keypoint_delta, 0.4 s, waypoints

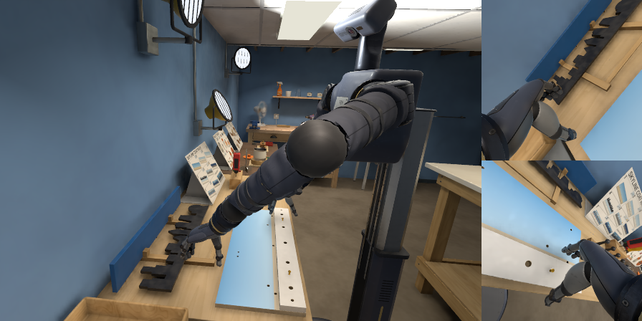R 215 542 1062, 14 98 11, -93 10 34, 96, tips 15 -12 123, 21 103 125, 4 105 125, -13 104 122, -29 102 104. L -92 491 656, 0 100 0, 91 0 -42, 84, tips 15 3 124, 21 -96 125, 4 -96 125, -13 -97 122, -28 -97 106. Base. Camera 614, 1 27 96, 100 -4 0

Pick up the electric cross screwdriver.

R478490525477502505518497490t500517501i500489500m500487500r500489499l501487506 L500500500t500501500i500500500m500500500r500500500l500501500 B500500500
